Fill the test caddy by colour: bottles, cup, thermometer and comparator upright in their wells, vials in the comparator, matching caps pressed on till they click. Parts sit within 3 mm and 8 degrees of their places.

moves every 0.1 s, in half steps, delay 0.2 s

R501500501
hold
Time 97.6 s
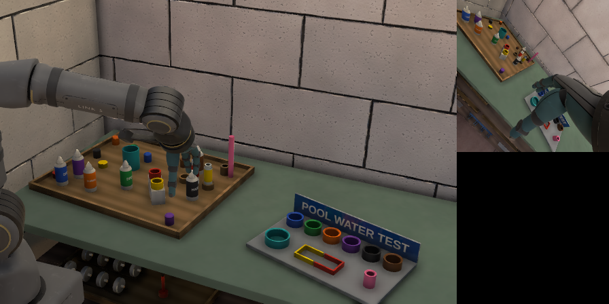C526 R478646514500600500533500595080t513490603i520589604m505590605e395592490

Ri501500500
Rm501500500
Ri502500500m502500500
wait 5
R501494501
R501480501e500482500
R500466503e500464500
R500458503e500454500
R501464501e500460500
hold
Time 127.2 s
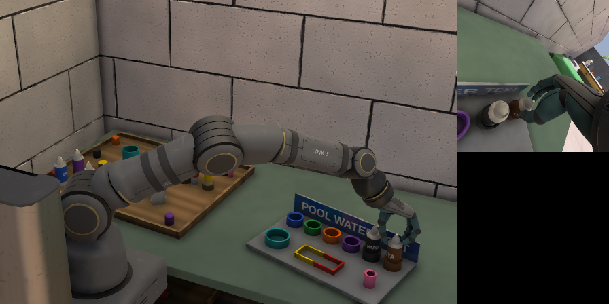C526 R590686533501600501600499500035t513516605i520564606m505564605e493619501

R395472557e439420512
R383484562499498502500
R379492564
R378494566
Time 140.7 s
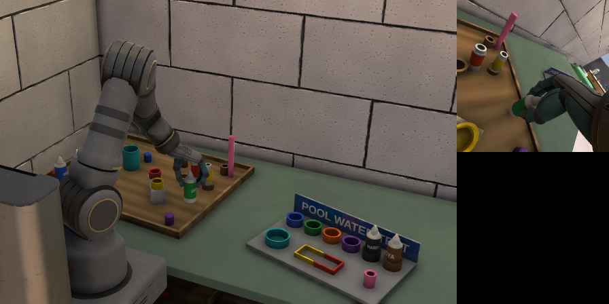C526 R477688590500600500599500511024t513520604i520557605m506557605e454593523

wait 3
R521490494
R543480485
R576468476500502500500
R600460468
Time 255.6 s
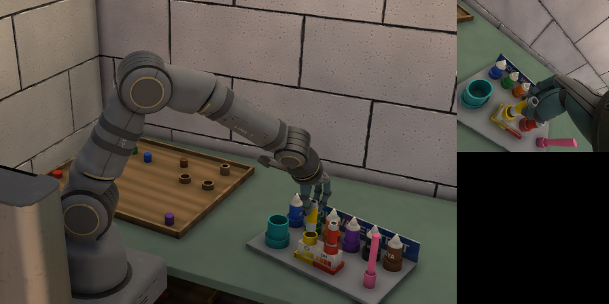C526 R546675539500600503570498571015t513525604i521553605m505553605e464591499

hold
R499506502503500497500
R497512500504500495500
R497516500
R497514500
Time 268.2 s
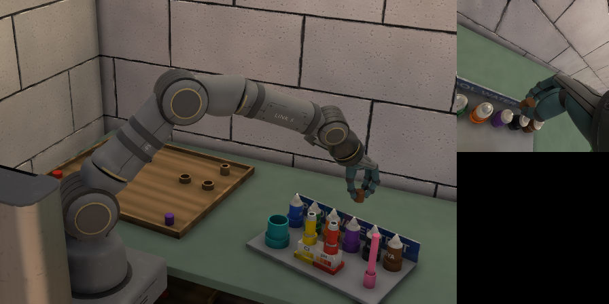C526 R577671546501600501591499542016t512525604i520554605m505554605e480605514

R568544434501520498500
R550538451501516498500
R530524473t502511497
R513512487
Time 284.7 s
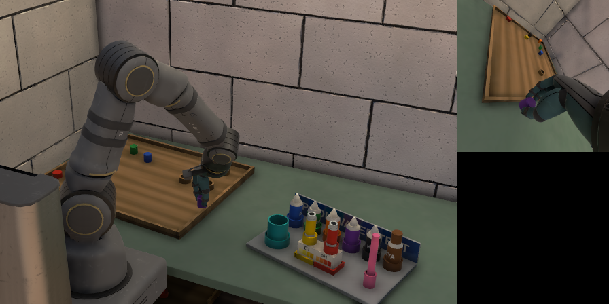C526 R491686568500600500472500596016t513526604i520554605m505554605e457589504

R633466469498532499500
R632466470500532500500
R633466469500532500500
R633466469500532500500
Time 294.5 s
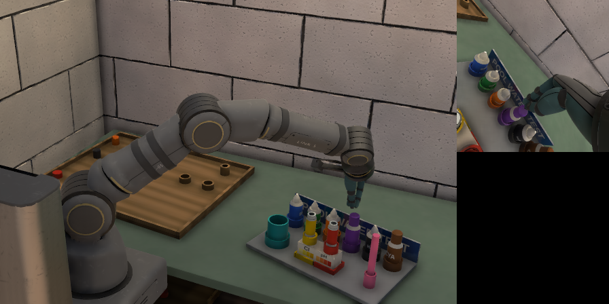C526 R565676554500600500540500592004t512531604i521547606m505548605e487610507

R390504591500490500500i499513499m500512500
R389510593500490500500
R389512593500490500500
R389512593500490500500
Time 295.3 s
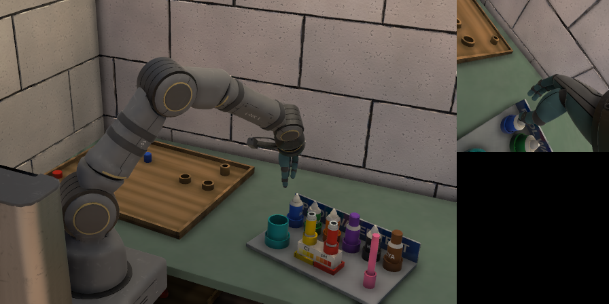C526 R531679583501600500530500595035t512515605i520564605m506563605e470597514

R389512593500490500500
R391512594500492500500
R391510594500492500500
R390510591500492500500
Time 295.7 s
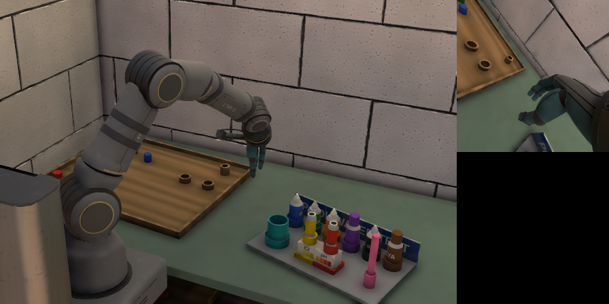C526 R513681598500600500525500597035t512515605i520564605m506563605e465596520

R390510591500490500500
R390512591500490500500
R391512594502490501500
R389512593502490501500
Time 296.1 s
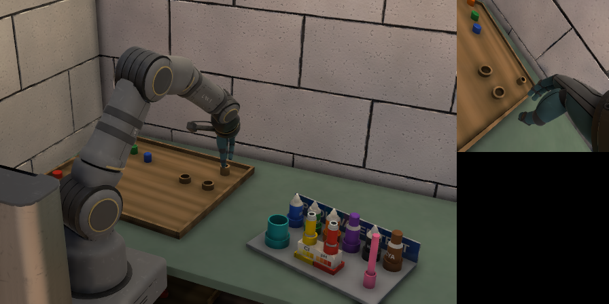C526 R494682614500600499520500598035t512515605i520564605m506563605e459597528

R390510591502490501500
R390510591501490498500
R390510591501490498500
R390512591500490500500
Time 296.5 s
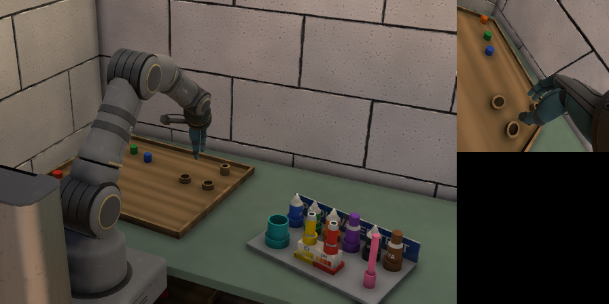C526 R476684629500600500514500599035t512515605i520564605m506563605e452601537

R390514591500492500500
R393522591500492500500
R398536585503492500500
R410548576503492500500
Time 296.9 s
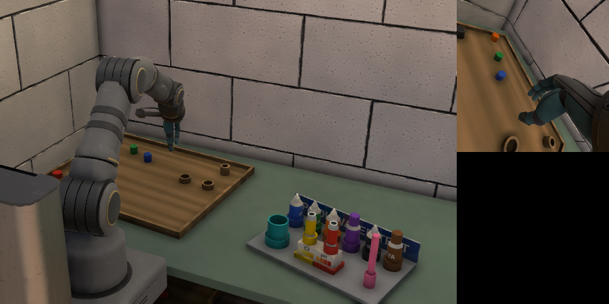C526 R457687645500600499509501600036t512515605i520564605m506563605e444609548

R428548560502494501500
R448538543
R471522523500496500500
hold
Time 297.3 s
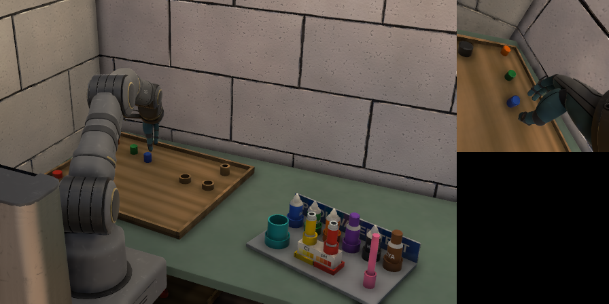C526 R444695656500600499505501600036t512515605i520564605m506563605e438622556

hold
hold
R501516498
R501530498t500503500i500497500m500497500
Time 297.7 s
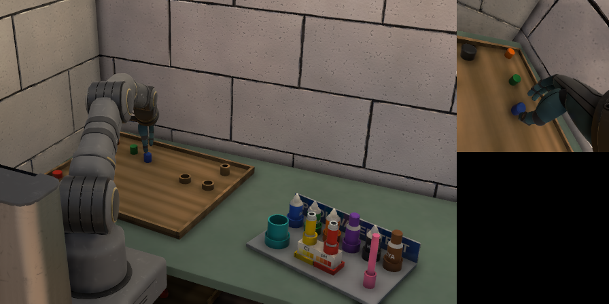C526 R442696658500600499504500600036t512515605i520564605m506563605e437624557

R501542498t500505499i500498499m500498499
R503538500t501509498i500496499m500496499
R501526498t500501500i500499500m500499500
Rt500503500i500498500m500498500
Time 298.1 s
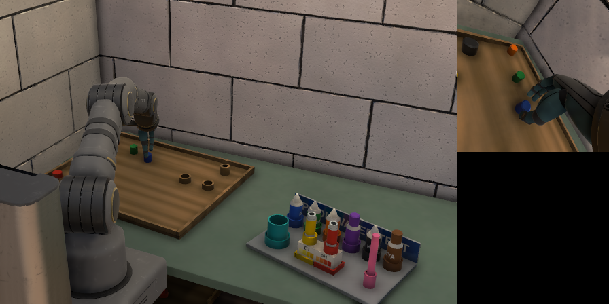C526 R442702657500600499504501600029t513520604i520561605m505561605e438626558

Rt500497501i500500501m500500501
Rt500501500i500498500m500498500
Rt500503500i500496500m500495500
Rt500504500i500495500
Rt500504500i500495500m500495500
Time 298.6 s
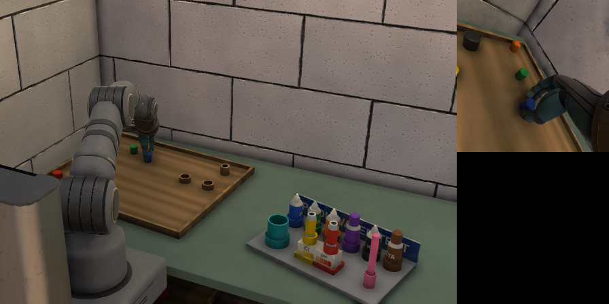C526 R442703657500600500504500600025t513521604i520559605m505558605e438627559

Rt500503500i500495500m500495500
Rt500499500i500495500m499500500
Ri500495500m500501500
Rt500503499i500499499m500498499
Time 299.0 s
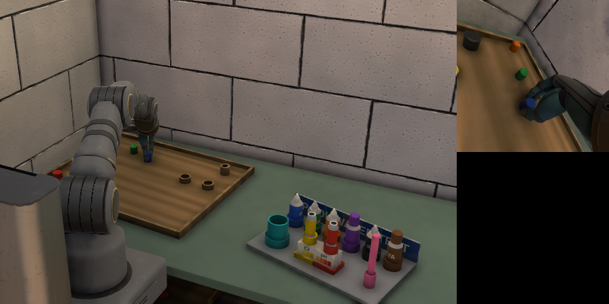C526 R442703657500600500504500600018t513523605i520554605m505554606e438627559

Rt501509498i499499499m500495499
Rm500496499
R503498500t500506499
R503486500t500506499m500497499
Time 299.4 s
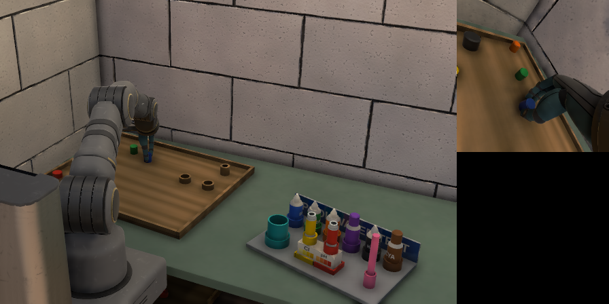C526 R442703657500600500504500600017t513524604i520553605m505553605e438627559

R503472500t500507498i500496499m500496498
R501460498
R501460498
R501472498t500508498
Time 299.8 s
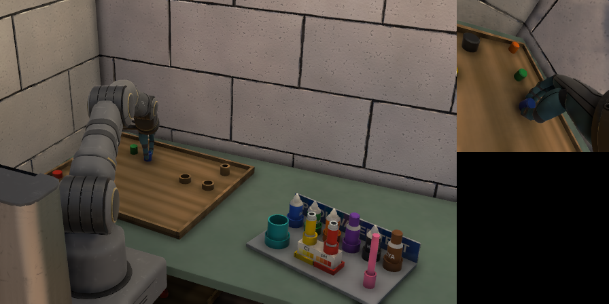C526 R442701658500600500504500600016t513524604i520553605m505553605e438625558

R500484500
hold
Rt501508498
hold
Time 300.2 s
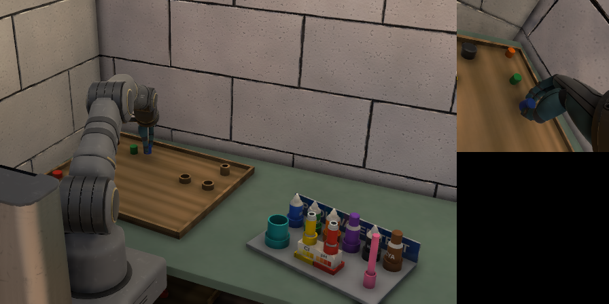C526 R442696657500600500504500600016t513524604i520553605m505553605e437624557

Rt501509498m500495499
hold
Ri499496499
R501498498m500495498
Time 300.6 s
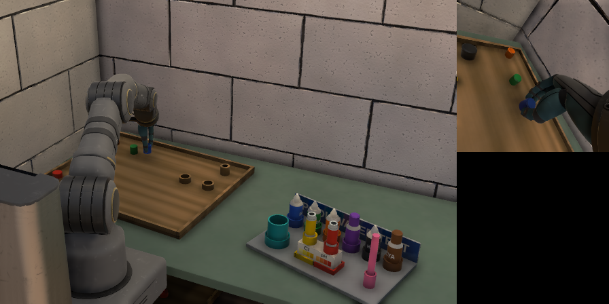C526 R442696658500600500504500600016t513524604i520553605m505553605e437624557

hold
hold
R516490487t501510498
R533478472
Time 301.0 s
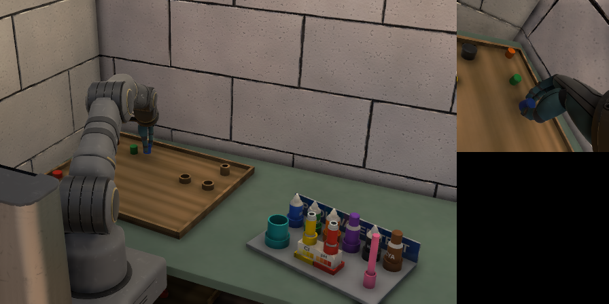C526 R442696657500600500504500600016t513524604i520553605m506553605e437624557

R556464453
R577456436500502500500
R591458425
R598462417
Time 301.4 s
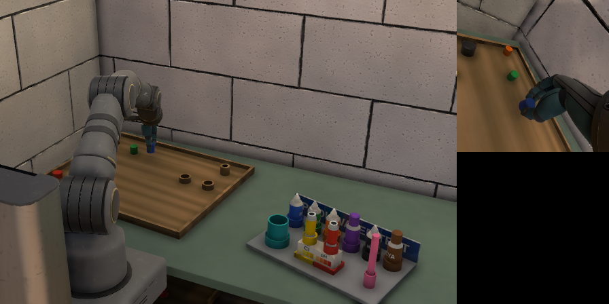C526 R448693653500600500504500600016t513524605i520553605m506553605e442615553

R600468414500500500500
R603470414
R604472412
R604472412498502499500
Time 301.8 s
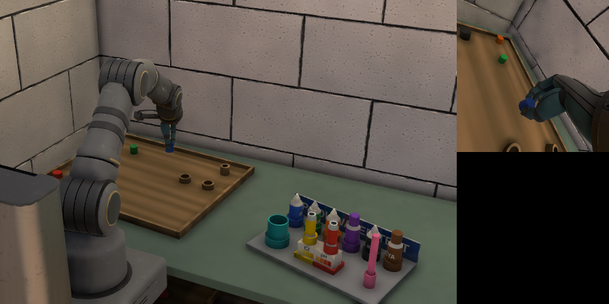C526 R466686637500600500505500600016t513524605i520553605m506553605e451605542

R604474412
R603474414
R603474414500500500500
R603474414
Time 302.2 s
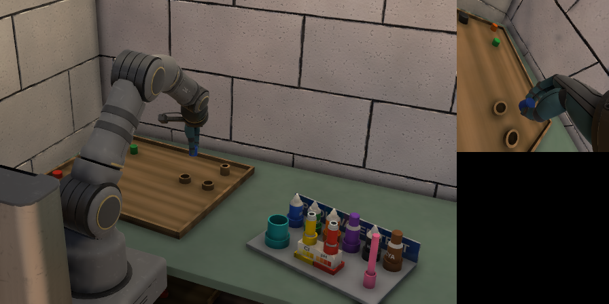C526 R481682624501600500506500600016t513524605i520553605m506553605e459599531

R603472414500500497500
R603474414
R603474414
R603474414
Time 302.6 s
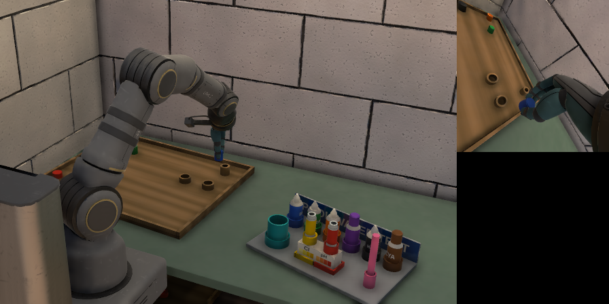C526 R499677610502600500505499600016t513524605i520553605m506553605e464597522

R605472415
R603474414500502500500
R603478414
R602488415
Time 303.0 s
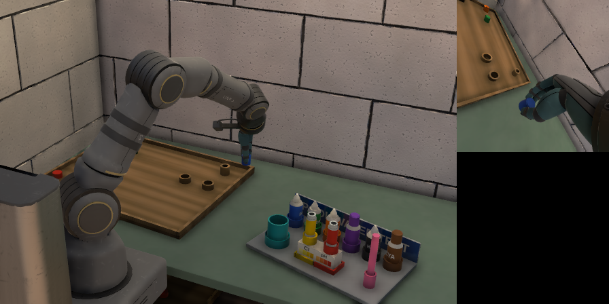C526 R516673596502600500506500600016t513524605i520553605m506553605e468596515

R598510420
R590532426498500499500
R571542441
R551540456
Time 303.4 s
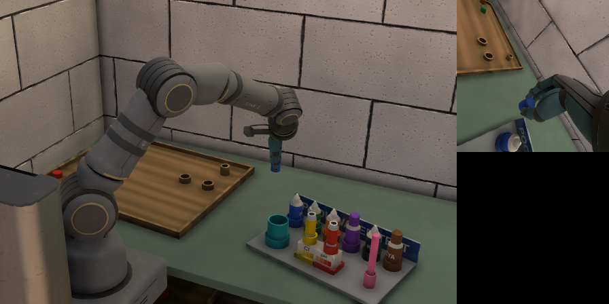C526 R533672581502600500506499600016t513524605i520553605m506553605e475600511

R529526474
hold
hold
R502500501
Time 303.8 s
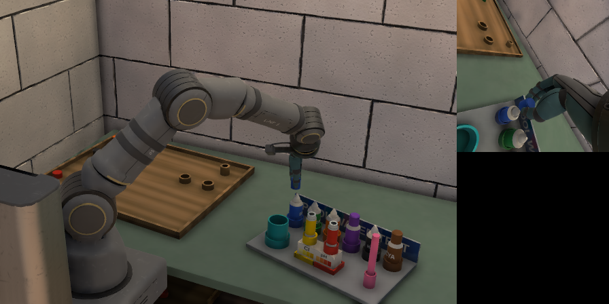C526 R541678574503600500506500600016t513524605i520553605m506553605e479603509

hold
hold
R502506501502500501500
R503510500
R503514500503500503500e503506505
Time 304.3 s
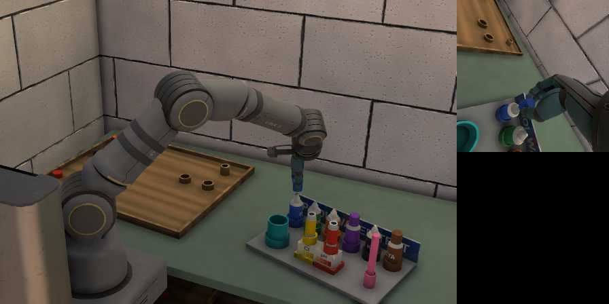C526 R542679574503600500506500600016t513524605i520553605m506553605e480603509

R502514501e503504505
R499512502
R500512500
R500516500
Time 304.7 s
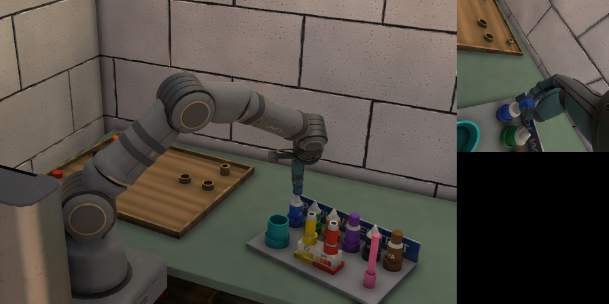C526 R542681574502600501506499600016t513524605i520553605m506553605e481604510

R500520500
R500522500
R500520500t500507498i500497499
R500514500500504500500t500502500i500499500m500499500
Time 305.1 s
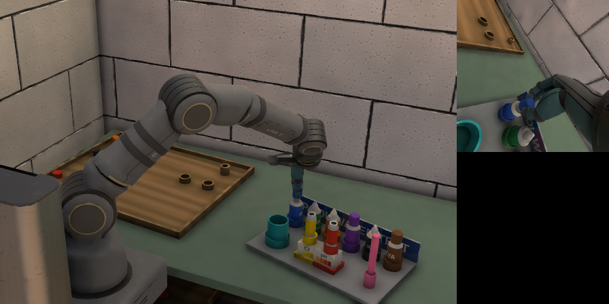C526 R542684574502600501506499600016t513524605i520553605m506553605e482605510

R500508500500506500500t500499500i500501500m500501500
R500502500t500499500m500502500
R500498500t500498500i500502500m500502500
R500486500t500498500i500503500m500503500
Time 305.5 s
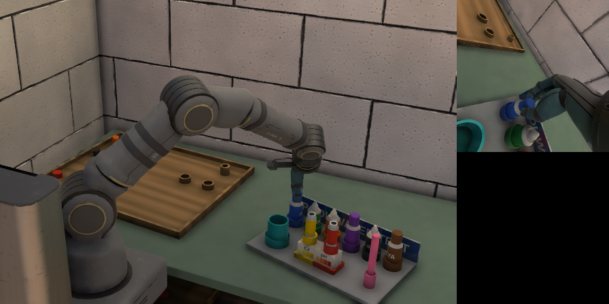C526 R542686574502600501509499600019t513523605i520554605m506554606e482606510

R500474500t500495500i500506500m500506500
R500468500499500502500t500495500i500506500m500506500
R500472500497500503500
R502482501
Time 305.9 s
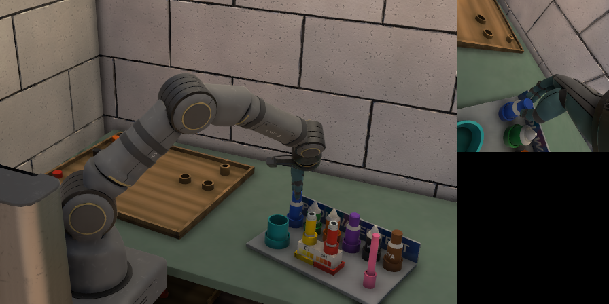C526 R542683574502600501509499600028t513519605i520559605m506560606e481604510

hold
R499496502
R499498502t500505500i500497500m500496500
Rt500507500i500495500m500494500
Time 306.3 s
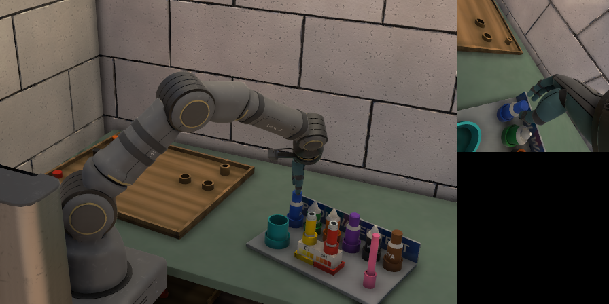C526 R542680574500600500509500600031t513517605i520561605m506562606e480604510

Ri500495500
Rt500506500i500494500m500494500
Rt500505500i500494500m500494500
Rt500505500i500494500m500494500
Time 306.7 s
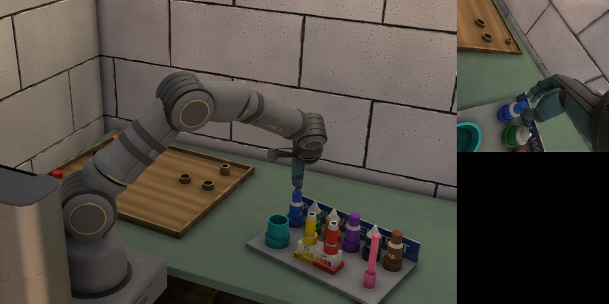C526 R542680574500600500509500600019t513524605i520556605m506555606e480604510

Rt500505500i500494500m500494500
Rt499505500i500494500m500494500
Rt499505500i500494500m500494500
Rt500506500i500494500m500494500
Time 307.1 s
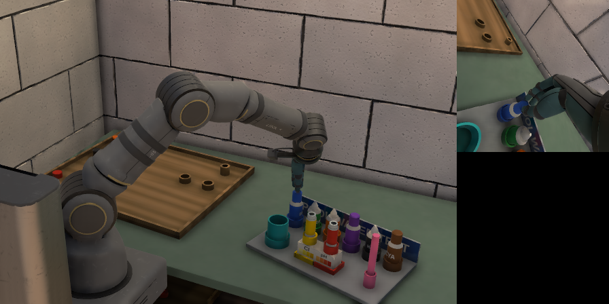C526 R542680574500600500509500600005t513530605i520548606m506547606e480604510

Rt500506499i499494499m500495499
R500504500i499496499
R500508500t501509497i499495498m499495497
R500510500t501507498m499496498
